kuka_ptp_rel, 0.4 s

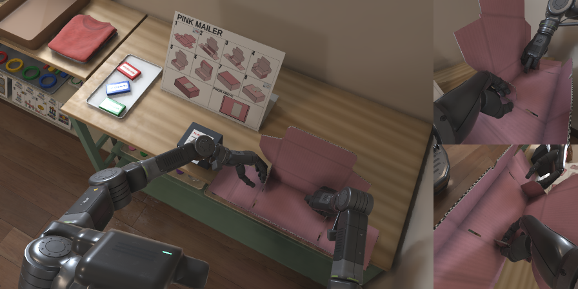R joints 44 19 -27 64 47 -78 -75, 580 -218 767, 22 -30 -93, 14 95 -27, 23, tips 10 32 124, 19 45 118, 5 94 124, -11 41 107, -27 75 108. L joints 52 20 -60 53 114 -41 -38, 572 15 783, -16 -59 -79, -77 57 -28, 19, tips 15 -29 124, 21 -62 125, 4 -64 125, -12 -65 122, -28 -67 109. Torso joints 295. Base. Camera -14 -135 1924, 48 25 -84, 47 -88 1

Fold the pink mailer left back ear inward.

R: GRIP(8.2)
L: PTP_REL {A1 -8.39, A2 -1.70, A3 7.22, A4 5.83, A5 0.22, A6 11.12, A7 -13.03}
L: GRIP(20.8)
L: SET_index({index_x 0.7, index_y -0.9, index_z -1.1})
